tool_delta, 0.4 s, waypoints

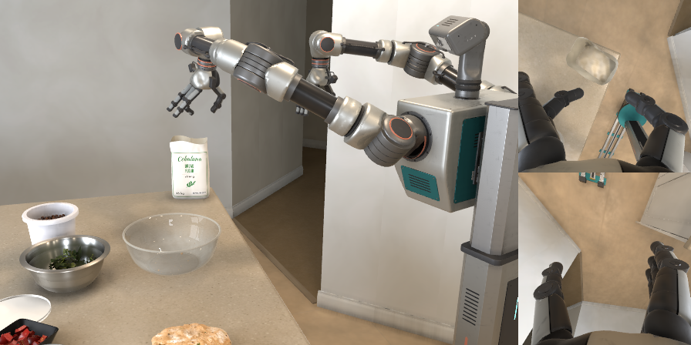R 214 393 1998, 0 100 0, -84 0 -54, 126, tips 0 -75 145, 23 74 147, 0 74 147, -23 74 147. L -178 359 1774, -13 97 21, 85 0 53, 59, tips 0 39 136, 23 -102 129, 0 -38 138, -23 -103 129. Base. Camera 652, 0 30 95, 100 0 0

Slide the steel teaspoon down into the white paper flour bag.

done
